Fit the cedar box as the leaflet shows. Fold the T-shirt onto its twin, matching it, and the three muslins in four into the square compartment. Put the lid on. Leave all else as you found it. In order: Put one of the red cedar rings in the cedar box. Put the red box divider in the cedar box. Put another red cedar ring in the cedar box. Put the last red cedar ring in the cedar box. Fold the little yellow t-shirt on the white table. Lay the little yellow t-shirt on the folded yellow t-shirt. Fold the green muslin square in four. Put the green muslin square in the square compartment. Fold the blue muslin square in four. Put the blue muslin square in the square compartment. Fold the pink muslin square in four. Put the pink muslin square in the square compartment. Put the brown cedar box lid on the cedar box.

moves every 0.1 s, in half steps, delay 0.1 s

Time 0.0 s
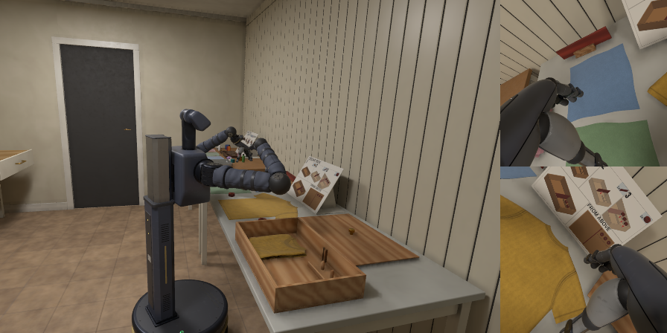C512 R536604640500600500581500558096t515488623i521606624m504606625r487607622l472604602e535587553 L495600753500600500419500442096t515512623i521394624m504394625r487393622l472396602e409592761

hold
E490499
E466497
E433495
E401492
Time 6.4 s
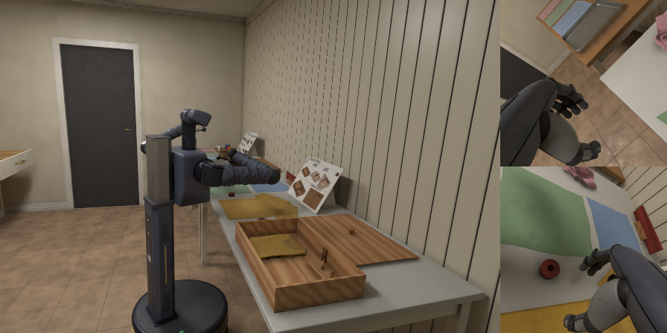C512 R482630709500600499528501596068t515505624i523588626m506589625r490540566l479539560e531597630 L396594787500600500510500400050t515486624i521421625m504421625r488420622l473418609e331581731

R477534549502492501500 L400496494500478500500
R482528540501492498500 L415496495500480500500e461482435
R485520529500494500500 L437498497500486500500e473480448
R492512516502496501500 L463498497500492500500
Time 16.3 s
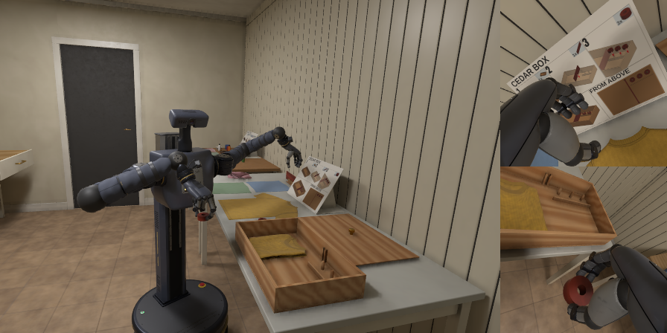C512 R457608509500600500588500452037t516520624i524573625m506573625r490543556l478542551e369589491 L572593679500600500407500464050t515486624i521421625m504421625r488420622l473418609e495579726

B500500435
B500500439
B500500443
B500500448
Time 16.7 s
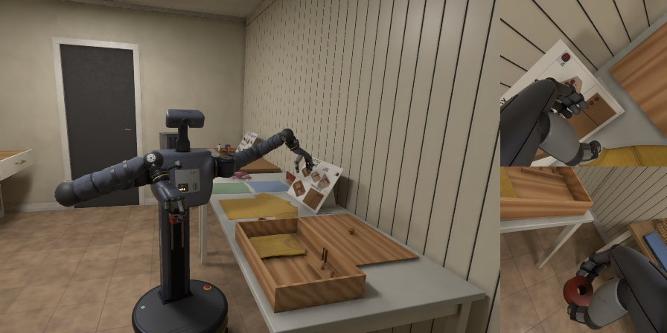C512 R434608503500600500576500436037t516520624i524573625m506573625r490543556l478542551e344589503 L580593647500600500401500483050t515486624i521421625m504421625r488420622l473418609e514579707

B500500452
R502500501 L499500502 B500500457
B500500462
B500500467
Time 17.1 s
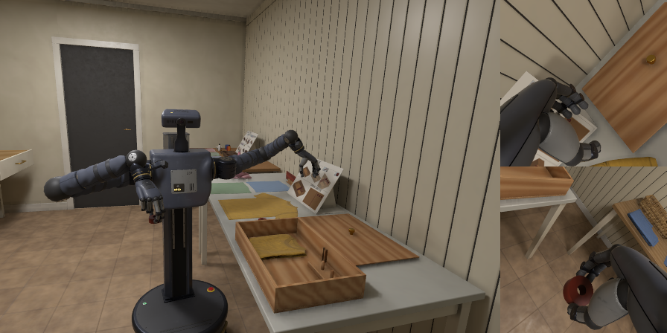C512 R415608501500600500565500424037t516520624i524573625m506573625r490543556l478542551e323589517 L581593620500600500400500499050t515486624i521421625m504421625r488420622l473418609e527579688

B500500473
B500500478
L502500502 B500500484
R502500500 L501500504 B500500489
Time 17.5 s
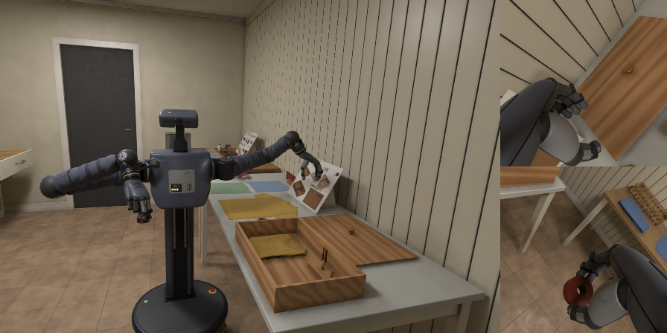C512 R407608501500600500560500420037t516520624i524573625m506573625r490543556l478542551e317589523 L580593609500600500400500505050t515486624i521421625m504421625r488420622l473418609e531579681

hold
B497500499
B490500500
B481500500
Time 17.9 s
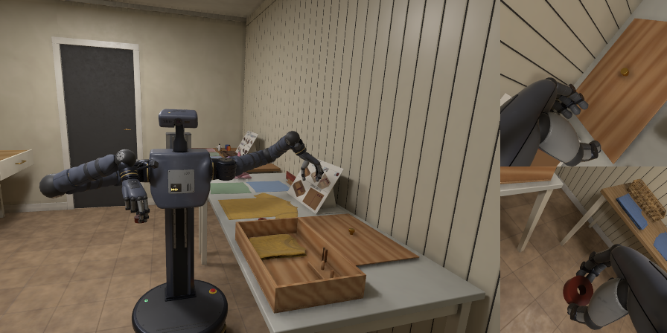C512 R405608502500600500559500419037t516520624i524573625m506573625r490543556l478542551e315589526 L580593609500600500400500507050t515486624i521421625m504421625r488420622l473418609e531579681

B472500501
B464500501
B456500501
B449500500
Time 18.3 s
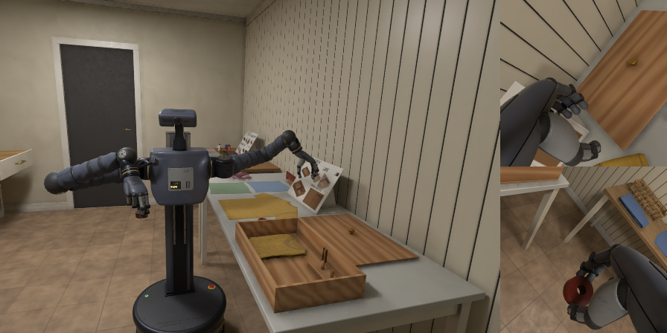C512 R401608518500600500559500419037t516520624i524573625m506573625r490543556l478542551e311589541 L576593624500600500400500507050t515486624i521421625m504421625r488420622l473418609e527579696

B444500500
B439500500
B435500501
B433500501
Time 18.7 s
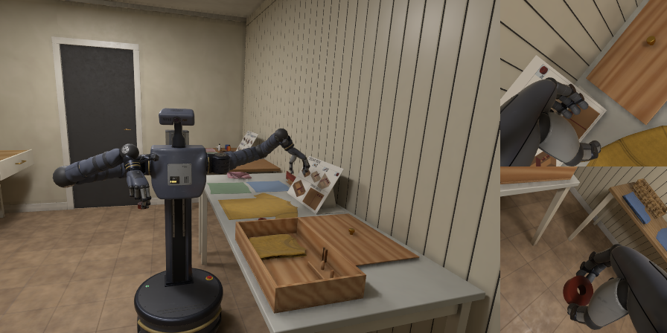C512 R394608543500600500559500419037t516520624i524573625m506573625r490543556l478542551e303589567 L568593650500600500400500506050t515486624i521421625m504421625r488420622l473418609e519579722

B432500501
B432500501
Rt502510498i499496500m500495499 B434500501
B436500500
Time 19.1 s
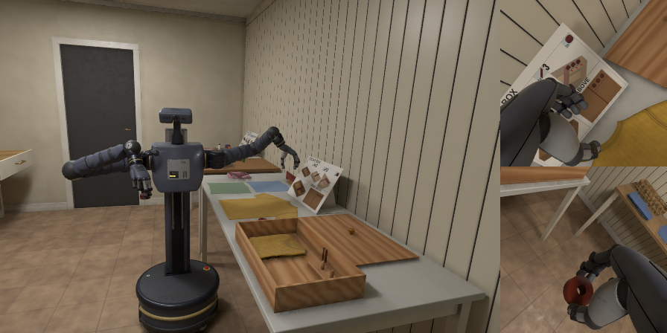C512 R386608573500600500559500420038t516520624i524573625m506573625r490543556l478542551e295589595 L560593680500600499400500506050t515486624i521421625m504421625r488420622l473418609e511579751

R500500498 B439500500
B444500500
B450500501
L501500496 B457500501
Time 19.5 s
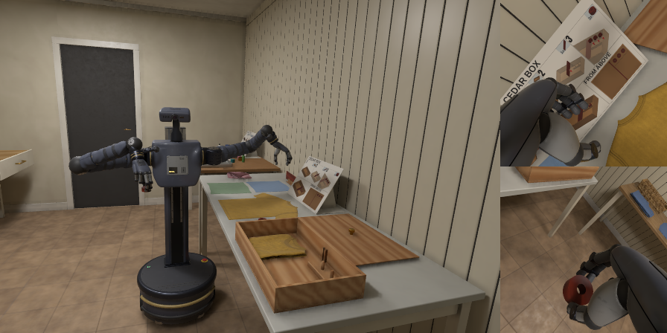C512 R379608595500600500559500420037t517520624i524573626m506573625r490543556l478542551e290589614 L554593702500600499400500506050t515486624i521421625m504421625r488420622l473418609e505579770

B465500500
Rt499509499 B473500500
B481500500
B490500500
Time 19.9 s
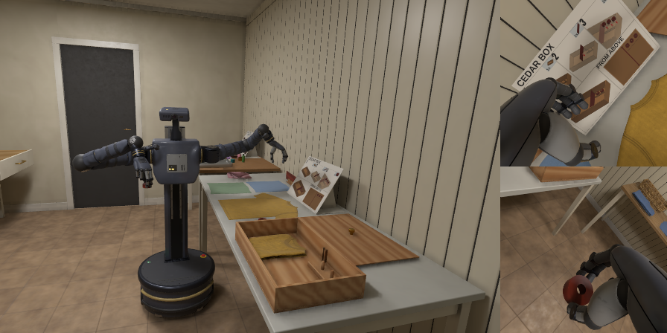C512 R375608609500600500560500420038t516520624i524573626m506573625r490543556l478542551e285589630 L549593716500600499400500506050t515486624i521421625m504421625r488420622l473418609e501579786

hold
hold
hold
hold
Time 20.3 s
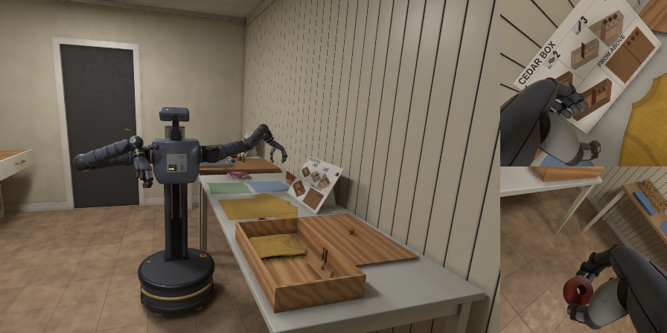C512 R375608609500600500560500420038t516520625i523573626m506573625r490543556l478542551e285589632 L549593717500600500400500506050t515486624i521421625m504421625r488420622l473418609e500579788

hold
hold
hold
L501504520500498500500
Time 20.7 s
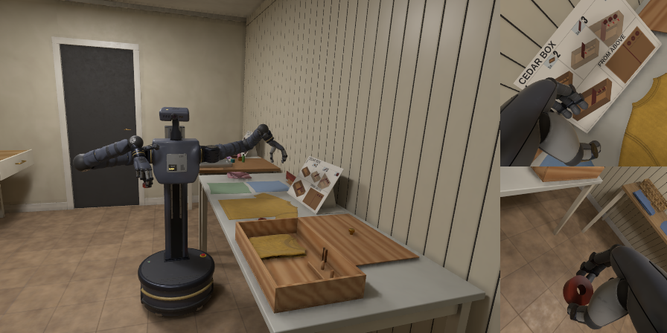C512 R375608609500600500560500420038t516520625i524573626m506573625r490543556l478542551e285589632 L549593717500600500400500506050t515486624i521421625m504421625r488420622l473418609e500579788

L502506545500496500500
L503508571500494500500
L502512589500492500500
L503514595500490500500
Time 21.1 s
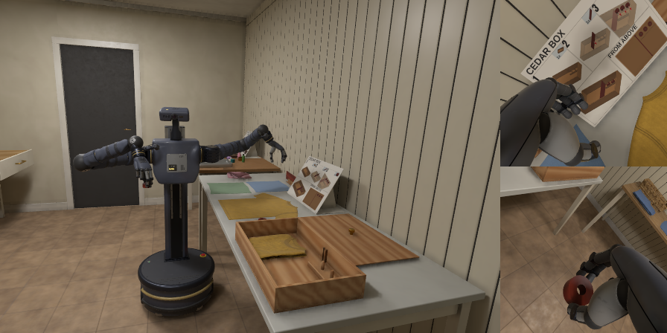C512 R375608610500600500560500420038t516520625i523573626m506573625r490543556l478542551e285589632 L550595731500600500400500502050t515486624i521421625m504421625r488420622l473418609e490580797

L503514595500490500500e440524542
L503514595500492500500e443524535
L505514596500492500500e454540528
L505514596502492500500e463550519
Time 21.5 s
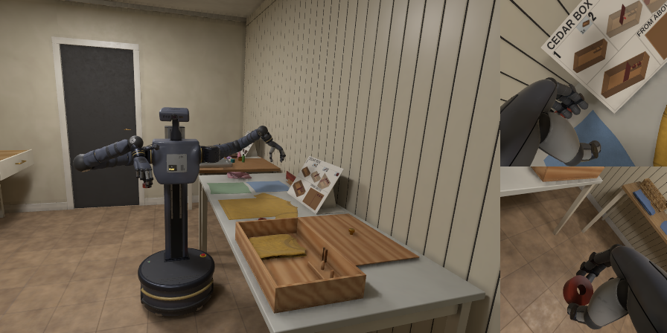C512 R375608610500600500560500420038t516520625i523573626m506573625r490543556l478542551e285589632 L551598752500600499400500495050t515486624i521421625m504421625r488420622l473418609e478587805

L509516594502492500500e474552511
L514516591502490498500e477550507
L521516586500492498500e488546500
L527518582500492500500e501540494
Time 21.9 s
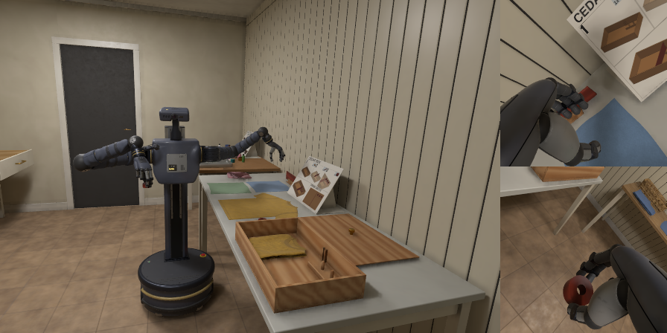C512 R375608609500600500560500420038t516520625i524573626m506573625r490543556l478542551e285589632 L553601770500600500401500489050t515486624i521421625m504421625r488420622l473418609e474595806

L534520579502492500500e507528493
L541518572502494500500e513524490
L545520567500494500500e520520487
L550520561e520508489
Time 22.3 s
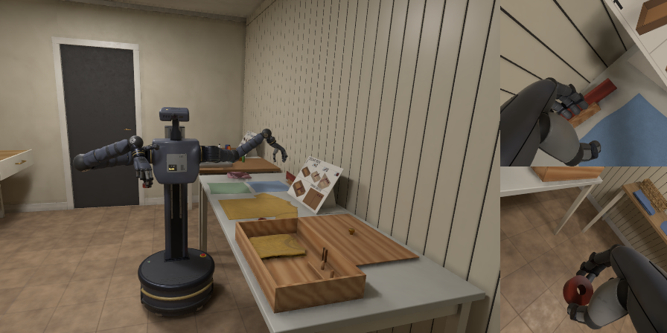C512 R375608610500600500560500420038t516520625i523573626m506573625r490543556l478542551e285589632 L561606787500600500401499484050t515486624i521421625m504421625r488420622l473418609e475603805

L553520556502496498500
L556520552502496498500
L558520548500496498500
L560520546500496498500
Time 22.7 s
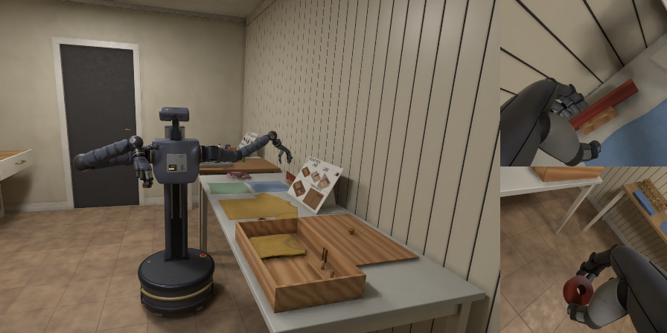C512 R375608610500600500560500420038t516520625i523573626m506573625r490543556l478542551e285589632 L575611801500600499402500481050t515486624i521421625m504421625r488420622l473418609e482602801

L560520546502496498500
L558520546502496498500
L553524541500496498500
L540532530
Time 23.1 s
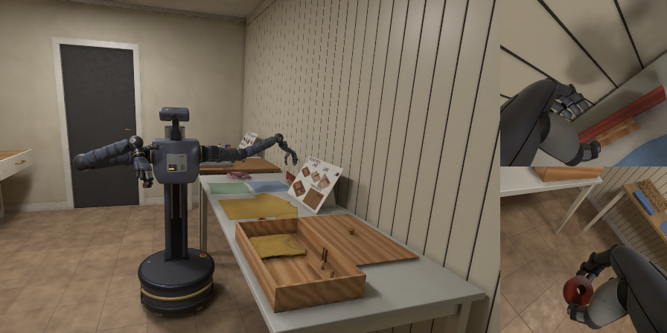C512 R375608610500600500560500420038t516520625i524573626m506573625r490543556l478542551e285589632 L587617811500600500402499478050t515486624i521421625m504421625r488420622l473418609e491598796

L524540517
L511544508
L504542503
L500532500
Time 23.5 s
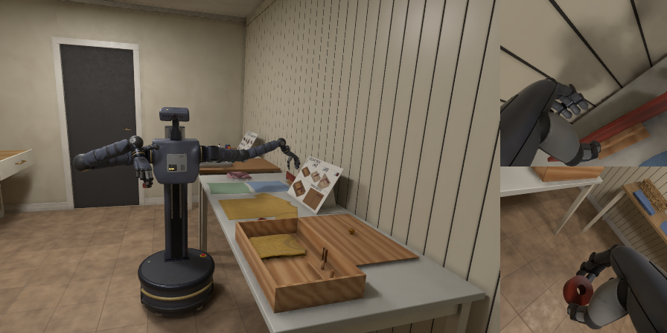C512 R375608610500600500560500420038t516520625i524573626m506573625r490543556l478542551e285589632 L591626814500600500402500478050t515486624i521421625m504421625r488420622l473418609e492601794

Rt499510498 L500522498
L500510498
hold
hold
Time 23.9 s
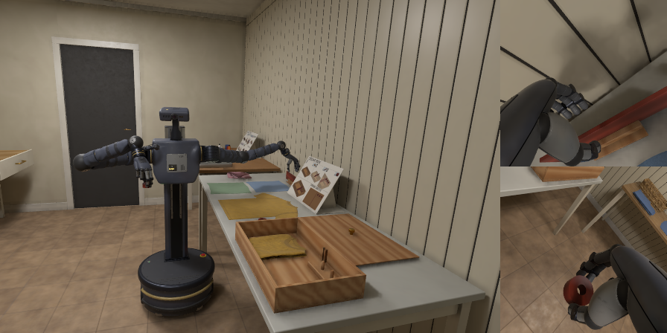C512 R375608610500600500560500420037t515520624i523573626m506573625r490543556l478542551e285589632 L591629814500600500402500478050t515486624i521421625m504421625r488420622l473418609e492603794

L500506500t500496500i500504500m500504500r500504500l500504500
L502516500t500495500i500510500m500510500r500505500l500510500
L502526500500502500500t500495500i500505500m500504500r500505500l500504500
L502532500500504500500t500496500i500504500m500504500r500505500l500504500
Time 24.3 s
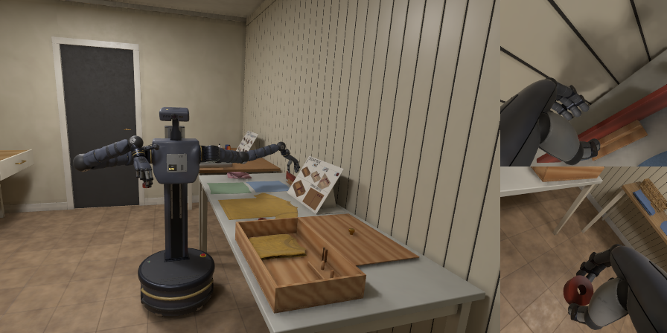C512 R375608610500600500560500420037t515520624i523573626m506573625r490543556l478542551e285589632 L591632814500600500402500478039t515481624i521428625m504428625r488425622l473426609e492604794

L502532500t500496500i500503500m500503500r500505500l500503500
L500530500500502500500l500503500
L500530500t500496500
Rt501510498 L500528500t500493499i500503500m500501500
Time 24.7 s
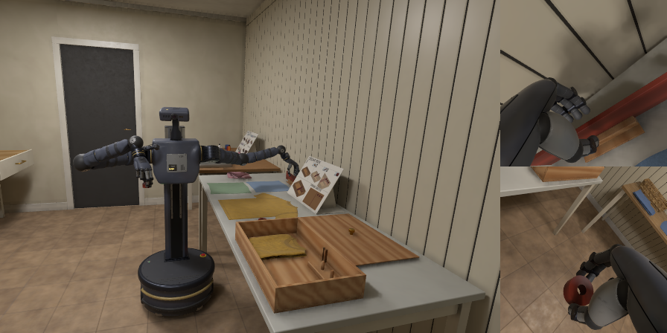C512 R375608610500600500560500420037t515520624i523573626m506573625r490543556l478542551e285589632 L591639814500600500402500480032t515477624i521431625m504431625r488430622l473428609e491608794

L500522500t500498500i500500501
L500514500t500494499i500503499m500502500
Lt500502501i500499500m500500501
L498502500
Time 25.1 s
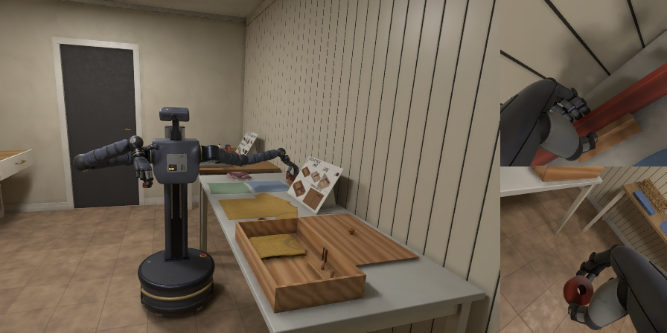C512 R375608610500600500560500420037t515520624i523573626m506573625r490543556l478542551e285589632 L591643814500600500402500480025t515472624i521433625m504432625r488430622l473428609e491609793

Lm500499500
hold
Lt500495500i500504500m500505500r500504500l500504500
Lt500494500i500505500m500505500r500505500l500505500
Lt500494500i500505500m500505500r500505500l500505500
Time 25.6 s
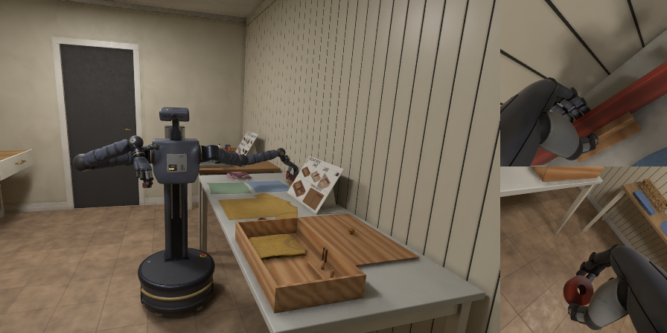C512 R375608610500600500560500420037t515520624i523573626m506573625r490543556l478542551e285589632 L591643814500600500402500480028t515474625i521432625m504432625r488431622l473429609e491610793

Rt502509498m500495498 Lt500495500i500505500m500506500r500505500l500505500
Lt500495500i500505500m500505500r500505500l500505500
Lt500495500i500505500m500506500r500505500l500505500
Lt500495500i500506500m500506500r500505500l500505500
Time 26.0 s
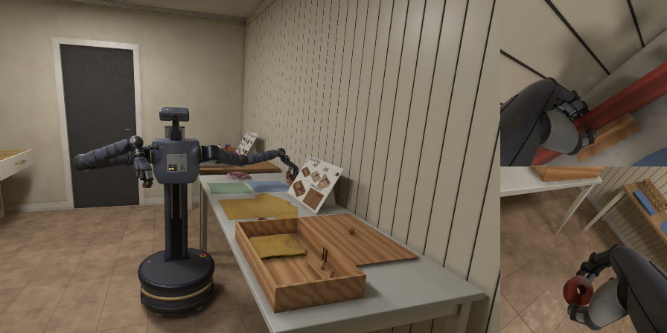C512 R375608610500600500560500420037t516520624i523573626m506572625r490543556l478542551e285589632 L591643814500600500402500480012t515466625i521439626m504440626r488438622l472436609e491610793

Lt500495500i500506500m500506500r500505500l500506500
Lt500499500i500506500m500503500r500505500l500506500
Lt500497499i500502499m500502499r500507500l500507500
Lt501484494i500507497m500504497r500507500l500506500
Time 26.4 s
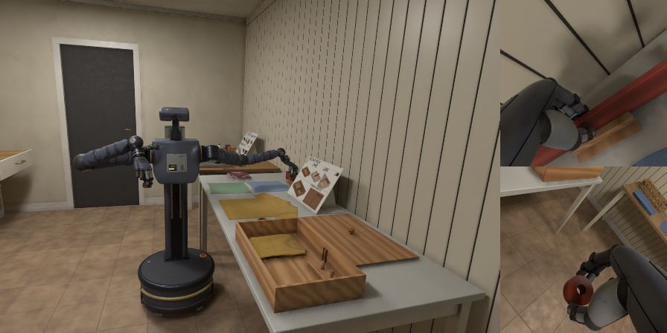C512 R375608610500600500560500420037t516520624i523573626m506572625r490543556l478542551e285589632 L591643814500600500402500480006t515465625i521445626m504445626r488445622l472444609e491610793

Lt503471487i499513494m501507496r500506498
Lt504463481i499518491m501509495r501505497
Rt499510499 Lt503465482i498519491r501505497
L500498500t502466483
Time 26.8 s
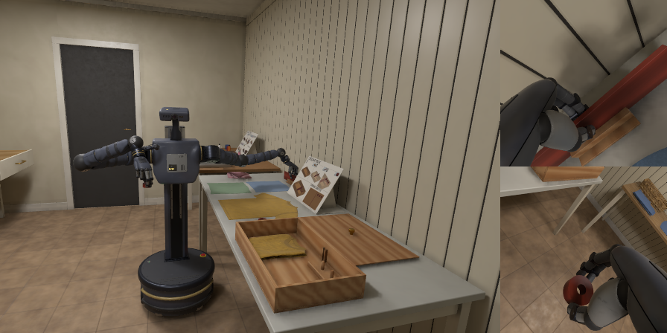C512 R375608610500600500560500420037t516520624i523573626m506572625r490543556l478542551e285589632 L591643814500600500402500480002t518463624i527445625m504446625r487448622l472448610e491610793

Lm500507497r501504498l501501499
Lt501464482
hold
L500498500
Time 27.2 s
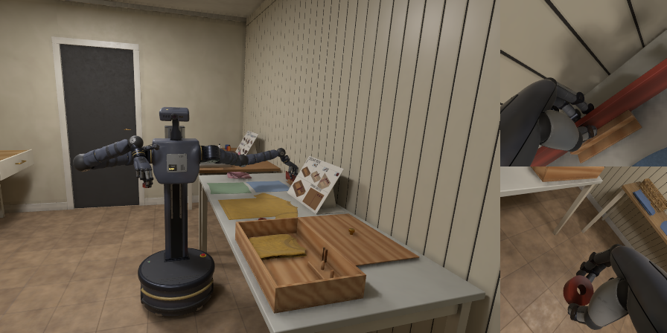C512 R375608610500600500560500420037t515520624i523573626m506573625r490543556l478542551e285589632 L591643814500600500402500480002t518464625i529447625m504447625r488448622l473449609e491610793

L500490500i491518491l502501500
L500482500
L500472500
L500466500l499500500
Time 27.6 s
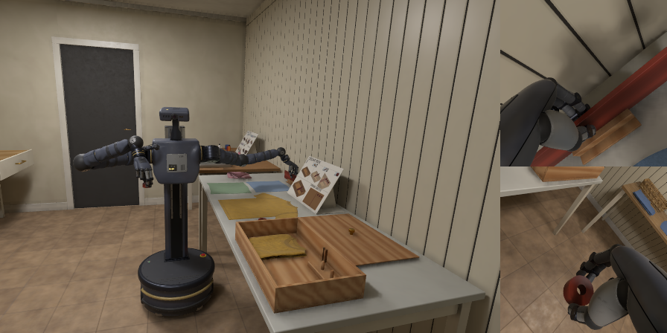C512 R375608610500600500560500420037t515520624i523573626m506573625r490543556l478542551e285589632 L591640814500600500402500480002t516462624i520444625m504446625r488449621l474449609e491608794

L498464500
L498462500
L498458500
L496450499
